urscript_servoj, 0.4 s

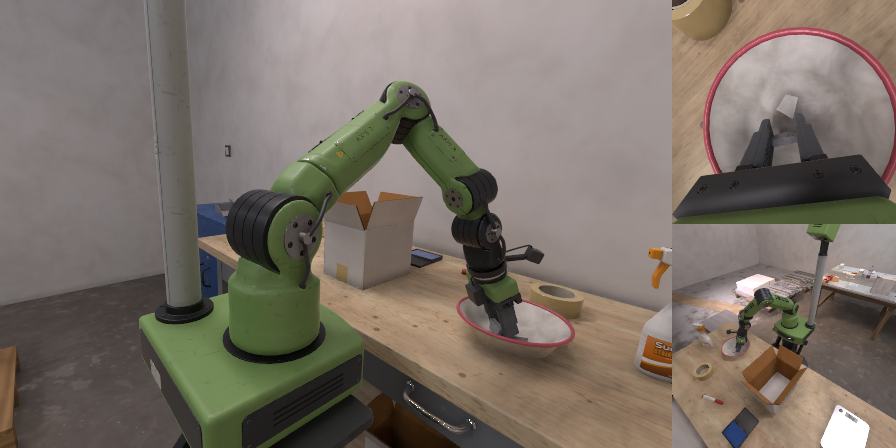R joints -6 51 -45 117 -31 -7 -161, 448 -172 33, 39 -18 -90, -54 -84 -6, 33. Torso joints 278. Camera -222 -387 361, 66 72 -21, 74 -67 4
servoj([-0.1014, 0.8941, -0.7888, 2.0393, -0.5377, -0.1251, -2.8083])
rq_move(166)
set_torso([0.278])

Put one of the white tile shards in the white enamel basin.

servoj([-0.0972, 0.9122, -0.7813, 2.0414, -0.5370, -0.1428, -2.8077])
rq_move(126)
